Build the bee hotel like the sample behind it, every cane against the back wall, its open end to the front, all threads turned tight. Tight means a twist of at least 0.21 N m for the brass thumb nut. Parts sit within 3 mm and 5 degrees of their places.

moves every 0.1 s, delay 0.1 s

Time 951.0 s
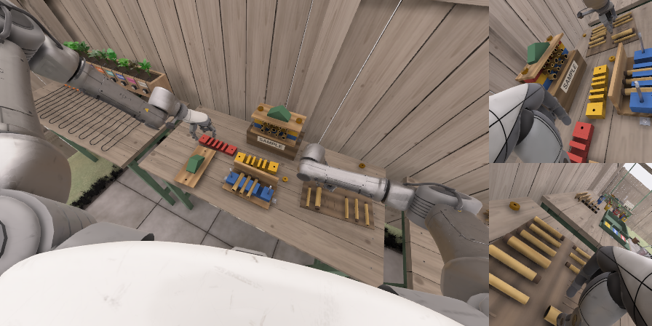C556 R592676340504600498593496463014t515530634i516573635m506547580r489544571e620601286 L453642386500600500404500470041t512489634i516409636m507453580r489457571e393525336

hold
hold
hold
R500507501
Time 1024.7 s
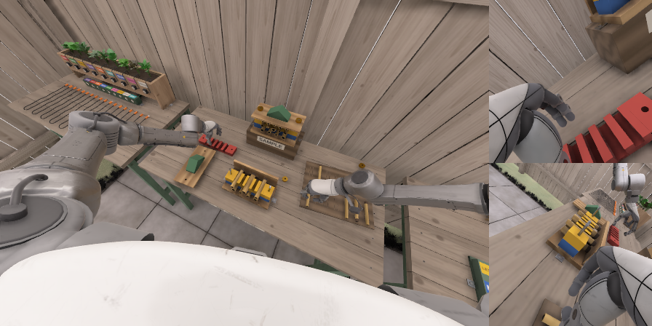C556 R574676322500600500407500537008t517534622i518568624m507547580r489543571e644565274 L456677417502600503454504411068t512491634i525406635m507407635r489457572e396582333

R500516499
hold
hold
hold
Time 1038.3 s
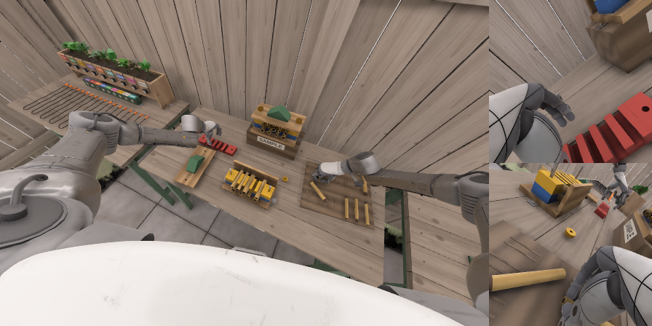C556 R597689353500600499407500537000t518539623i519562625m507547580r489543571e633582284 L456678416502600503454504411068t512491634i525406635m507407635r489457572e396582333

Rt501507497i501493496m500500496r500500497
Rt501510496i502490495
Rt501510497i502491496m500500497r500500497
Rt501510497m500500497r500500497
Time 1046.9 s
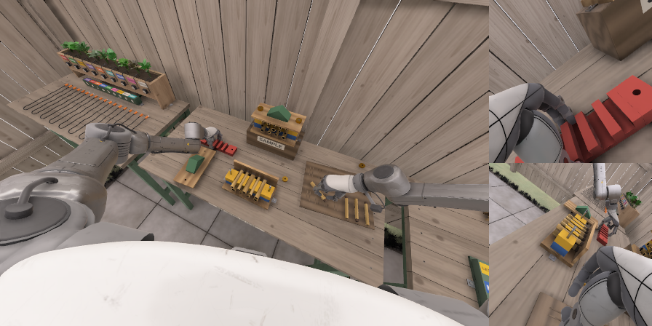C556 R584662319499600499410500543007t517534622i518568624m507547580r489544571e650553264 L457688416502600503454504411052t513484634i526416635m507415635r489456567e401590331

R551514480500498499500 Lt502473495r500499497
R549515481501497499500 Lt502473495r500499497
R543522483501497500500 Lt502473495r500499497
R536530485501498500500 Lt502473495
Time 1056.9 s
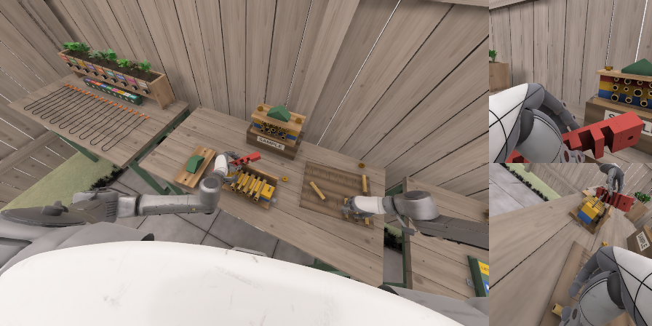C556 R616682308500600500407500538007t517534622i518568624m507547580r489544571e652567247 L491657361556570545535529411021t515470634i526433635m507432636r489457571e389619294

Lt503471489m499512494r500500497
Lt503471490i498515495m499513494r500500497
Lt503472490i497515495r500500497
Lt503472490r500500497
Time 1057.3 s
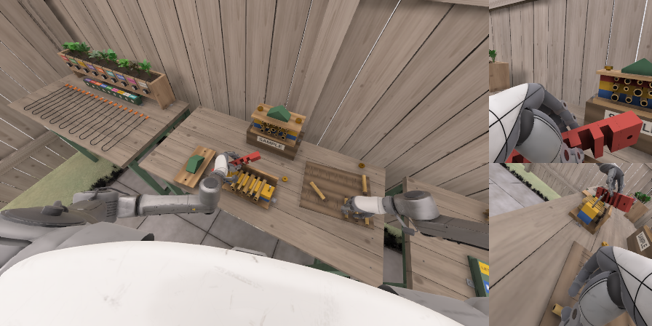C556 R616682308500600500407500538007t517534622i518568624m507547580r489544571e652567247 L491657361556570545535529411019t516468634i526433635m507432635r489457566e389619294

L499498499t503472489r500499497
L498490499t503472489r500499497
L498480499t503472490r500499497
L499473499t503472490r500499498e497493509
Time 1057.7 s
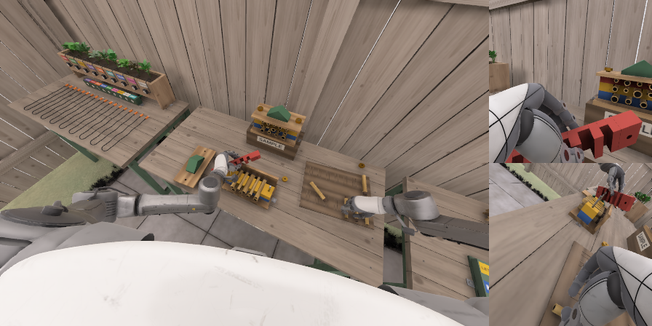C556 R616682308500600500407500538007t517534622i518568624m507547580r489544571e652567247 L491654361556570545535529411019t516468634i525432636m507432635r489456563e388619294

L499471500499500500500t503472490e497491512
L500471504497502501500t503472490r500498499e496487516
L500473510493504501500t503472490e496481521
L501484517489506502500t502472490e495475527
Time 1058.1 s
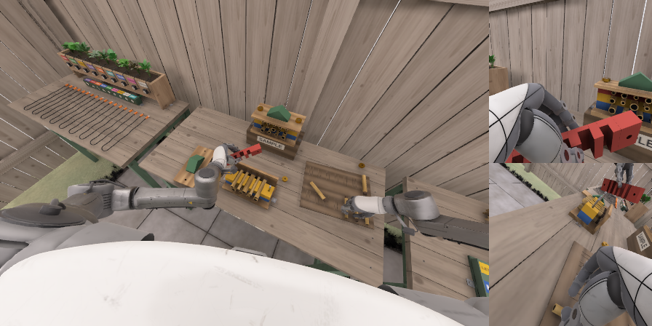C556 R616682308500600500407500538007t517534622i518568624m507547580r489544571e652567247 L492643362556572541533526409019t516468634i525433636m507432635r489454561e387615298

L502497521485508502500t502472490e496471531
L502504524483509503500t502472490e497468533
L502505524483509503500t502472490e499466533
L503505524483510503500t502472490
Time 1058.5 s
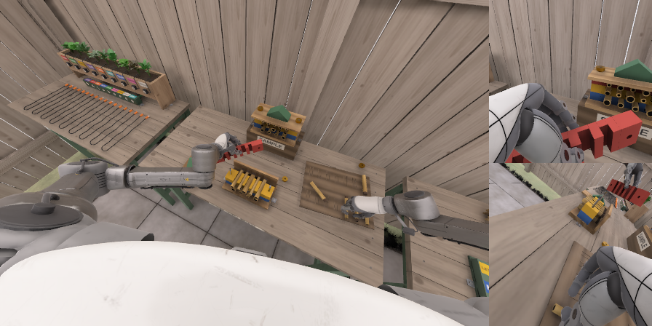C556 R616682308500600500407500538007t517534622i518568624m507547580r489544571e652567247 L493642371557580518522507403019t516468634i525433636m507432635r489454561e385604310

L502505524483510503500t502472490
L502505524483509503500t502472490
L502505524483509504500t502472490
L503506524483509504500t502472490
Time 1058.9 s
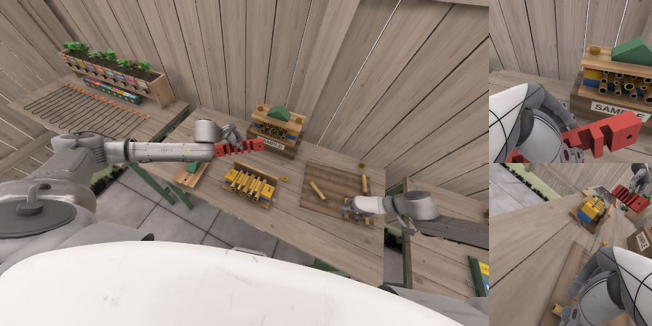C556 R616682308500600500407500538007t517534622i518568624m507547580r489544571e652567247 L495646380554584490508483402019t516468634i525433636m507432635r489454561e387590323

L503506524483509504500t502472490
L503511523483509504500t502472490
L503516521483509504500t502472490
L503528515485508504500t502472490
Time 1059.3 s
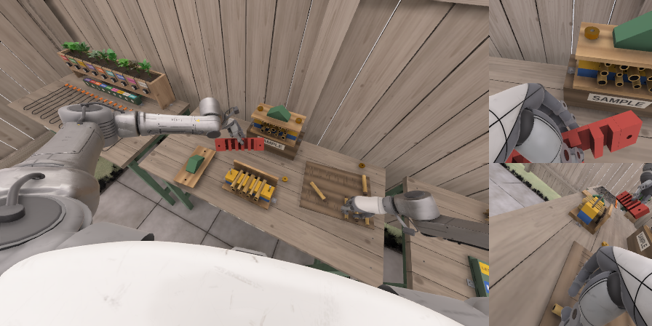C556 R616682308500600500407500538007t517534622i518568624m507547580r489544571e652567246 L496650389546580462497459409019t516468634i525433636m507432635r489454561e396577335

L502538509488507504500t502472490
L500545504491506503500t502472490e538518509
L499545501493504503500t502472490e536521505
L499539500495503502500t502472490e531521501
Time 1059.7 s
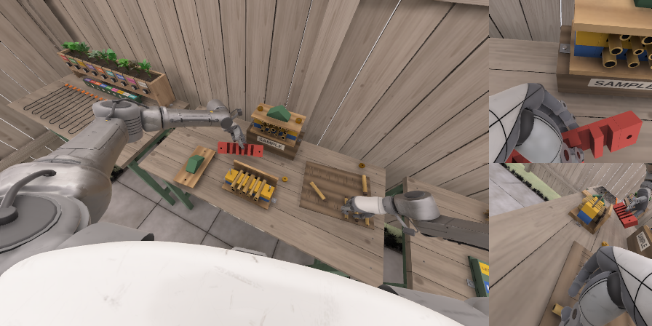C556 R616682307500600500407500538007t517534622i518568624m507547580r489544571e652567246 L497666392538574445490444418019t516468634i525433636m507432635r489454561e411579342

L499531499496502502500t501472490
L499517499t501472490
Lt501472490
Lt501472490
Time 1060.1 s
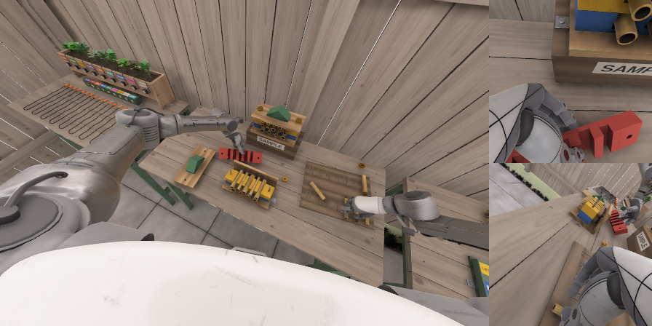C556 R616682307500600500407500538007t517534622i518568624m507547580r489544571e652567246 L497677392535572440489439421019t516468634i525433636m507432635r489454561e421586342

Lt501472490
Lt501472490
Lt501472490
L499501499t501472490
L499504499t501472490
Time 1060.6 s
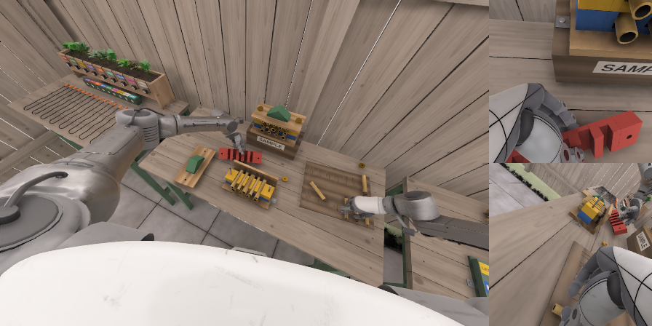C556 R616682307500600500407500538007t517534622i518568624m507547580r489544571e652567246 L497677392535572440489440421019t516468634i525433636m507432635r489454561e421586342

L499507499t501472490
L499507499t501472490
L499506499t500486496i499508498m500506498
Lt500500499i500501500m500501500
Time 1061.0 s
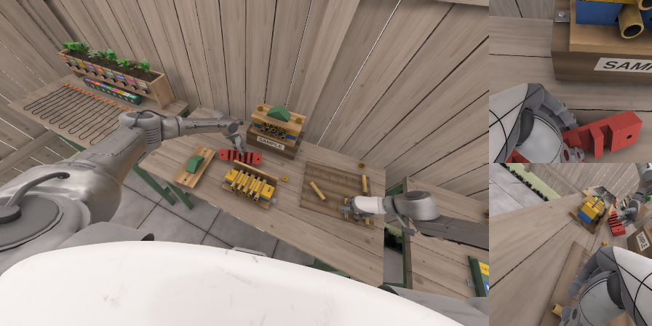C556 R616682307500600500407500538007t517534622i518568624m507547580r489544571e652567246 L497680392535572440489440421019t516468634i525433636m507432635r489454561e423588341

Lt500501500i500499500m500499500
hold
Lt500499500i500499500m500499500
Lt500500499i500499500m500499500
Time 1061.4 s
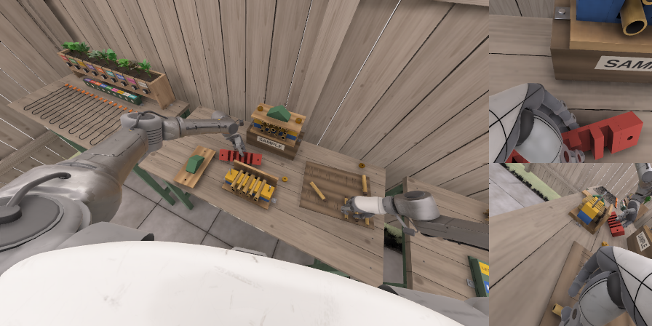C556 R616682308500600500407500538007t517534622i518568624m507547580r489544571e652567246 L497681392535572440489440421023t515470634i526431636m507431636r489454561e423588341

Lt499504500i500495500m500495500
Lt499508500i500490499m500491499r500502505
Lt498510500i500489499m500490499r500501506
Lt498510500i500489500m500489500r500501506
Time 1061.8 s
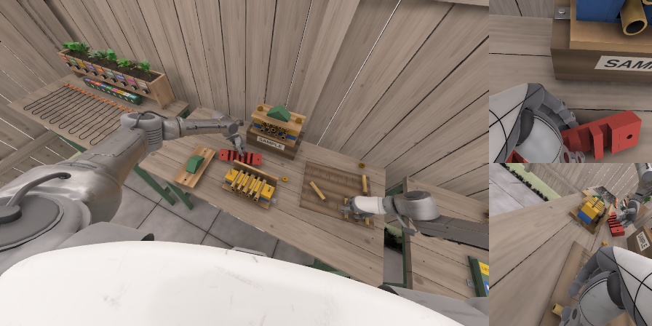C556 R616682307500600500407500538007t517534622i518568624m507547580r489544571e652567246 L497681392535572440489440421031t515473634i526426636m507426636r489454561e423588341

Lt498510500i500488500m500490500r500501506
Lt498510500i500486500m500489500
Lt499509500i500486499m500491500r500501504
Li500490499
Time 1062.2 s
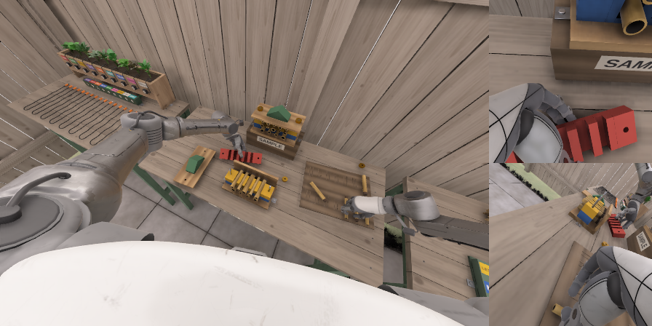C556 R616682308500600500407500538007t517534622i518568624m507547580r489544571e652567246 L497681392535572440489440421058t513486634i526410635m507413635r489456570e423588341

Li500499500m500497500
Li500504501
L499500500502501499500i500506501
L499501502507500499500
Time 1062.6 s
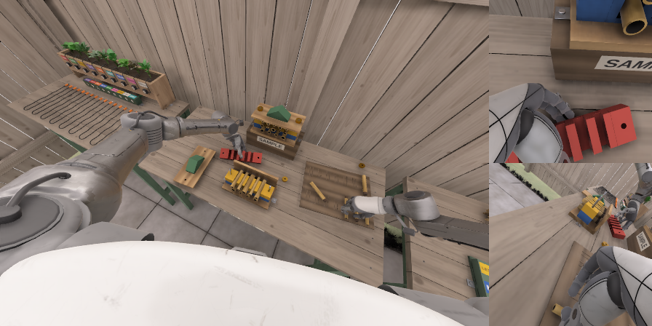C556 R616682307500600500407500538007t517534622i518568624m507547580r489544571e652567246 L497681392535572440489440421071t512491634i526403635m507406635r489456571e423588341

L499503504511500498500i500503500
L499503504515500497500i500501500m500501500
L500500503517500498500
L500495502518501500500
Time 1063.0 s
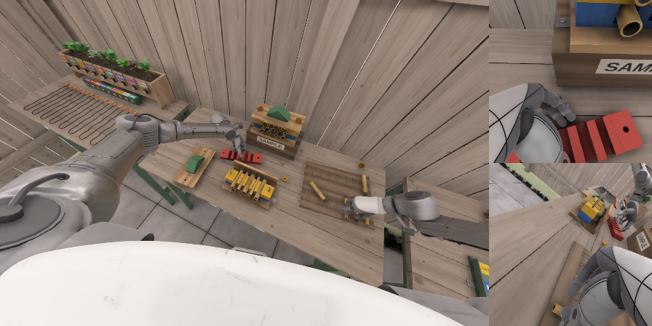C556 R616682307500600500407500538007t517534622i518568624m507547580r489544571e652567246 L497683394537579451488452413069t512492634i526407636m507406635r489456571e419590339

L501489500517502504500
L501481498516503508500
L498481497515503511500e493497499
L495489496515503513500e497500499
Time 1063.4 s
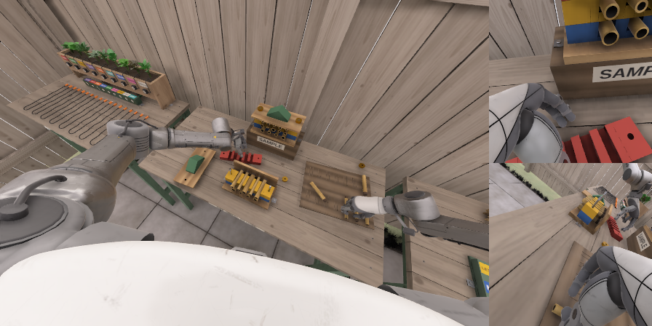C556 R616682308500600500407500538007t517534622i518568624m507547580r489544571e652567246 L497679396530591471487473405068t512492634i526407636m507407635r489456571e412591336

L492498496516503514500e500506497
L491502496516504513500
L491502497515504512500
L492502496512503510500
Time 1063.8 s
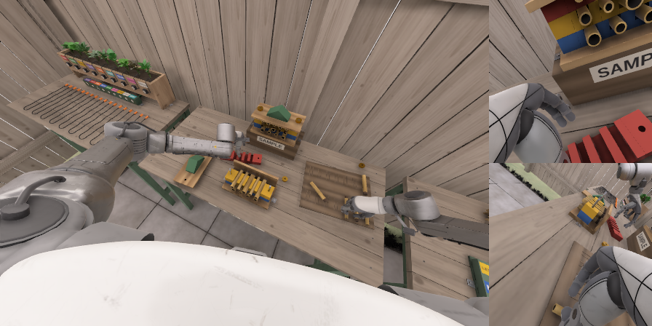C556 R616682308500600500407500538007t517534622i518568624m507547580r489544571e652566246 L494676396511599491485493401068t512492634i526407636m507407635r489456571e410593335

L494501497509502507500
L497500498
hold
hold
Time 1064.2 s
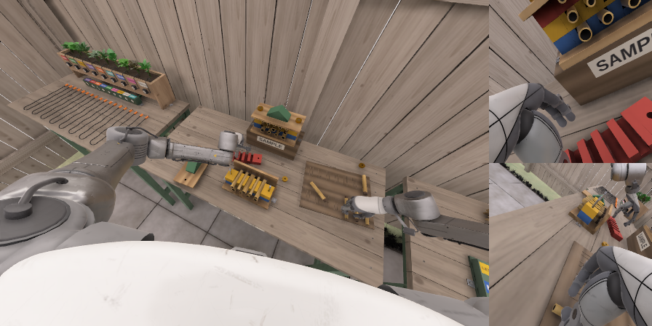C556 R616682308500600500407500538007t517534622i518568624m507547580r489544571e652566247 L492677396501600504482505402068t512492634i526407636m507407635r489456571e410595334

hold
hold
hold
L498500499
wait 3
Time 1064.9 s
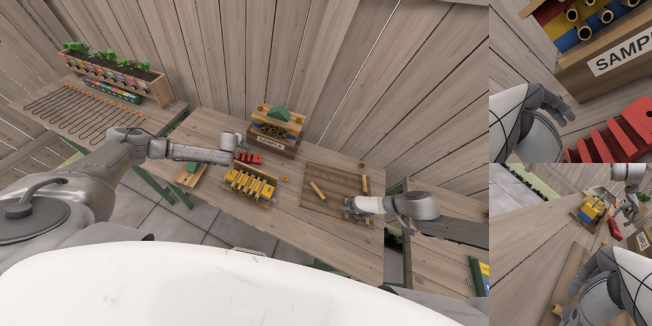C556 R616682308500600500407500538007t517534622i518568624m507547580r489544571e652566246 L492678395501600504482504402068t512492634i526407636m507407635r489456571e410596333

L498504496
L498510493
L498516492
L498518494
L498517496
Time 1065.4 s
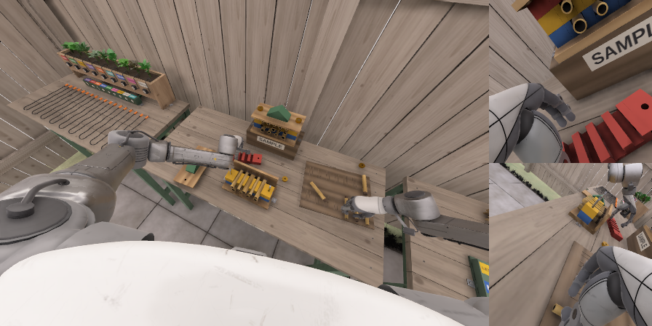C556 R616682308500600500407500538007t517534622i518568624m507547580r489544571e652566246 L491682394501600504482504402068t512492634i526407636m507407635r489456571e411598332

L499515498e508506499
L500509499e507502501
Le504501501
hold
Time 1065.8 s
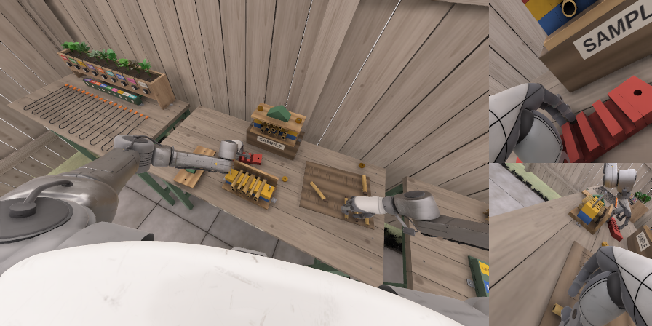C556 R616682308500600500407500538007t517534622i518568624m507547580r489544571e652567246 L491688393501600504482504402068t512492634i526407636m507407635r489456571e413601331

Lt500499500i500501500m500502500
Lt501495500i500504500m500505500
hold
Lt501495500i500505500m500505500
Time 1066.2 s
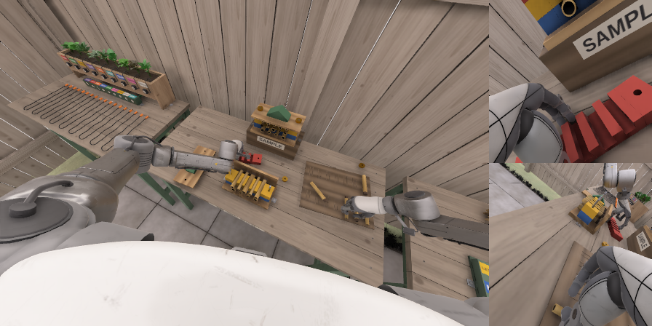C556 R616682308500600500407500538007t517534622i518568624m507547580r489544571e652566247 L491688393501600504482504402063t512489634i526409636m507410635r489456571e413601330

Lt501496500i500505500m500505500
Lt501496500i500505500m500505500
Lt500501500i500505500m500505500
Lt500499500i500501500m500501500
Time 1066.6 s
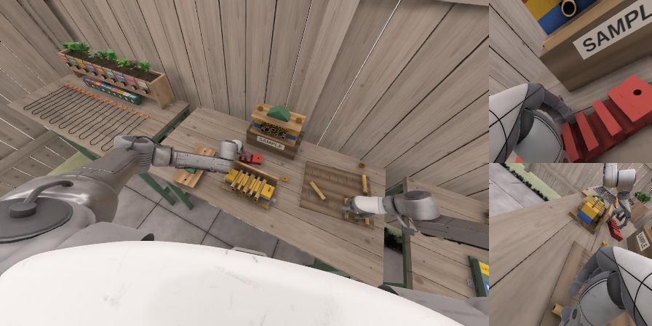C556 R616682308500600500407500538007t517534622i518568624m507547580r489544571e652566246 L491688393501600504482504402056t513486634i526414636m507414636r489456571e413601330

Lt501489499i500504499m500504499r500500498
Lt502477497i499508499m500508498r500500497
Lt502472495i499512498m500512497r500500497
Lt502474495r500500497
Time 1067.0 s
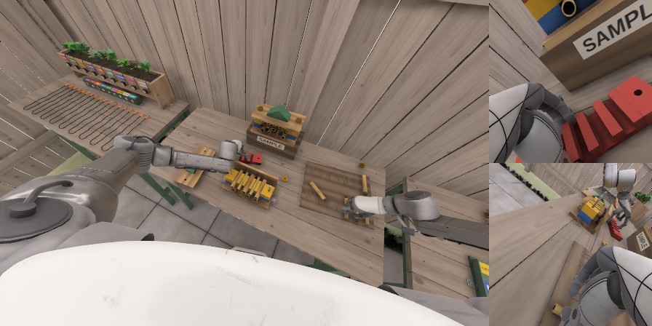C556 R616682308500600500407500538007t517534622i518568624m507547580r489544571e652566246 L491688393501600504482504402053t513484634i526415635m507415635r489456569e413601330

Lt502473495i499514498m499515496r500500497
Lt502473495r500500497
Lt502473495r500500497
L499497499t502473495r500499497
L498488499t502473495r500499497
